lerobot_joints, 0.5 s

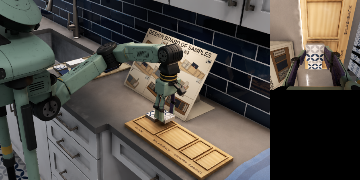R joints -8 108 71 95 70 106 -2, 586 -328 981, 0 0 -100, -100 1 0, 55. Torso joints 576. Base. Camera -259 -1144 1681, 57 68 -46, 77 -63 3
{"j1.pos": -8.4, "j2.pos": 107.9, "j3.pos": 71.4, "j4.pos": 94.8, "j5.pos": 69.9, "j6.pos": 106.0, "j7.pos": -1.9, "grip.pos": 46, "t1.pos": 576.3, "forward.pos": 0.0, "left.pos": 0.0, "turn_left.pos": 0.0}

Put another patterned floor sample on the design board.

{"j1.pos": -8.7, "j2.pos": 107.3, "j3.pos": 71.8, "j4.pos": 95.5, "j5.pos": 70.4, "j6.pos": 105.4, "j7.pos": -2.1, "grip.pos": 38, "t1.pos": 576.4, "forward.pos": -0.1, "left.pos": 0.2, "turn_left.pos": 0.0}
